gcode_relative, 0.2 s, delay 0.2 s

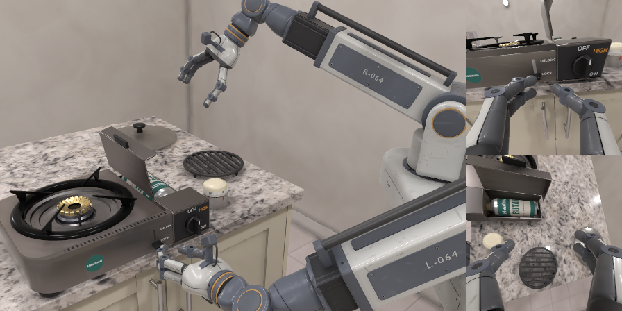R 613 -322 1185, 59 13 -80, 62 -70 34, 95, tips 0 -57 146, 12 55 147, -12 55 147. L 600 38 949, 69 -71 -13, -73 -67 -14, 23, tips 0 21 145, 12 -20 146, -12 -20 147. Camera 440 711 1457, 7 -91 -40, -100 -8 2

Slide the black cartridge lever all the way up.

T1 G91 G1 X4.3 Y10.9 Z-14.6 A-5.3 B1.1 C6.4 S69.1
T1 M100 (thumb) 0.0 19.4 -0.5
T1 M100 (index) 0.0 -14.2 0.0
T1 M100 (middle) 0.0 -14.2 0.0
T2 G91 G1 X14.7 Y0.2 Z-1.0 A1.0 B-0.4 C2.5 S23.4
